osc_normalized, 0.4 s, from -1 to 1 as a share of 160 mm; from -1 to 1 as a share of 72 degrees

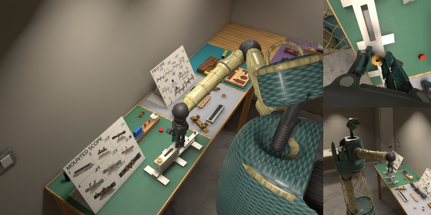R 535 -258 136, 2 1 -100, 79 -61 1, 37. Base. Camera 46 705 1347, 39 -63 -66, -85 -53 1

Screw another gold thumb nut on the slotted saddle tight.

[0.003, 0.002, 0.004, -0.005, 0.003, 0.005, 1.00, 0.000, 0.000, 0.000]
